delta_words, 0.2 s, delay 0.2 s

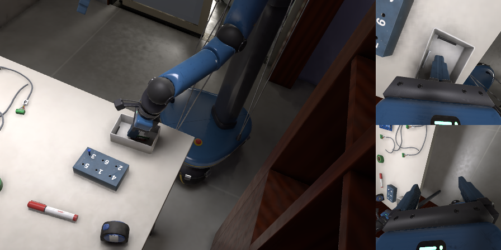R -253 683 1016, -32 87 -39, -17 35 92, 94. L -33 853 618, -31 95 1, 3 0 100, 0. Camera 884, 13 78 62, 99 -17 0

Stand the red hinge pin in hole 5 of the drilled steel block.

R right 0 L left 8 up 12 away 21 cw 4
